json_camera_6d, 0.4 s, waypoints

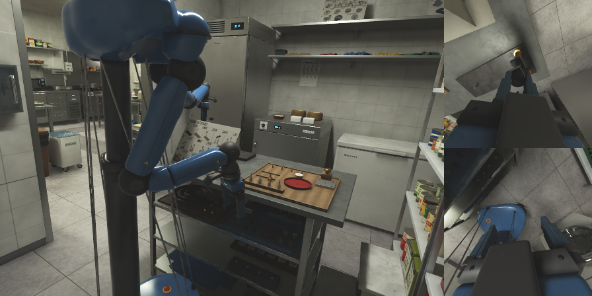R 45 225 953, 9 94 32, 45 25 -86, 94. L -133 -208 1822, -5 96 27, -36 -27 89, 29. Base. Camera 1383, 5 -96 -26
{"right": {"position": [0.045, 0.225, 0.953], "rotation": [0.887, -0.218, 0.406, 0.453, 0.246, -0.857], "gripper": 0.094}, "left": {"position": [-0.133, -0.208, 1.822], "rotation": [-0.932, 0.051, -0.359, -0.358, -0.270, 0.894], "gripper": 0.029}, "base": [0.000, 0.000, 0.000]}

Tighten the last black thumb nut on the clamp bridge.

{"right": {"position": [0.045, 0.226, 0.953], "rotation": [0.887, -0.218, 0.406, 0.453, 0.247, -0.857], "gripper": 0.094}, "left": {"position": [-0.132, -0.208, 1.821], "rotation": [-0.860, -0.179, 0.478, 0.508, -0.207, 0.836], "gripper": 0.000}, "base": [0.000, 0.000, 0.000]}
